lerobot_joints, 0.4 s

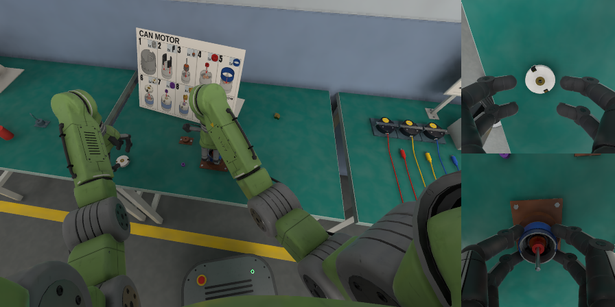R joints -24 3 51 62 114 155 157, 501 -11 52, 0 0 -100, 95 -32 0, 32, tips 19 -24 146, 18 24 146, -18 24 146, -18 -24 146. L joints 15 0 64 43 128 137 -91, 537 322 40, 0 0 -100, 91 -41 0, 47, tips 19 32 131, 18 -32 130, -18 -32 130, -18 31 131. Torso joints 637. Base. Camera 102 -9 689, 52 -8 -85, -15 -99 0
{"right_j1.pos": -23.9, "right_j2.pos": 3.1, "right_j3.pos": 50.7, "right_j4.pos": 61.7, "right_j5.pos": 114.3, "right_j6.pos": 154.7, "right_j7.pos": 156.7, "right_grip.pos": 25, "right_thumb_x.pos": 18.8, "right_thumb_y.pos": -24.4, "right_thumb_z.pos": 146.2, "right_index_x.pos": 18.4, "right_index_y.pos": 23.6, "right_index_z.pos": 146.3, "right_middle_x.pos": -18.4, "right_middle_y.pos": 23.5, "right_middle_z.pos": 146.4, "right_ring_x.pos": -18.4, "right_ring_y.pos": -24.2, "right_ring_z.pos": 146.3, "left_j1.pos": 15.3, "left_j2.pos": 0.5, "left_j3.pos": 64.3, "left_j4.pos": 42.7, "left_j5.pos": 128.4, "left_j6.pos": 136.9, "left_j7.pos": -90.9, "left_grip.pos": 37, "left_thumb_x.pos": 18.7, "left_thumb_y.pos": 31.6, "left_thumb_z.pos": 130.9, "left_index_x.pos": 18.4, "left_index_y.pos": -31.6, "left_index_z.pos": 130.4, "left_middle_x.pos": -18.4, "left_middle_y.pos": -31.8, "left_middle_z.pos": 130.4, "left_ring_x.pos": -18.4, "left_ring_y.pos": 31.3, "left_ring_z.pos": 130.7, "t1.pos": 637.2, "forward.pos": 0.0, "left.pos": 0.0, "turn_left.pos": 0.0}

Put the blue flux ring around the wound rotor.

{"right_j1.pos": -23.9, "right_j2.pos": 3.1, "right_j3.pos": 50.7, "right_j4.pos": 61.8, "right_j5.pos": 114.3, "right_j6.pos": 154.6, "right_j7.pos": 156.7, "right_grip.pos": 29, "right_thumb_x.pos": 18.8, "right_thumb_y.pos": -27.4, "right_thumb_z.pos": 146.2, "right_index_x.pos": 18.4, "right_index_y.pos": 26.8, "right_index_z.pos": 146.4, "right_middle_x.pos": -18.4, "right_middle_y.pos": 26.7, "right_middle_z.pos": 146.5, "right_ring_x.pos": -18.4, "right_ring_y.pos": -27.3, "right_ring_z.pos": 146.4, "left_j1.pos": 15.3, "left_j2.pos": 0.5, "left_j3.pos": 64.3, "left_j4.pos": 42.7, "left_j5.pos": 128.4, "left_j6.pos": 136.9, "left_j7.pos": -90.9, "left_grip.pos": 37, "left_thumb_x.pos": 17.9, "left_thumb_y.pos": 32.1, "left_thumb_z.pos": 131.1, "left_index_x.pos": 18.4, "left_index_y.pos": -32.1, "left_index_z.pos": 130.3, "left_middle_x.pos": -18.4, "left_middle_y.pos": -31.9, "left_middle_z.pos": 130.3, "left_ring_x.pos": -18.4, "left_ring_y.pos": 31.6, "left_ring_z.pos": 130.8, "t1.pos": 637.2, "forward.pos": -0.1, "left.pos": 0.1, "turn_left.pos": 0.0}
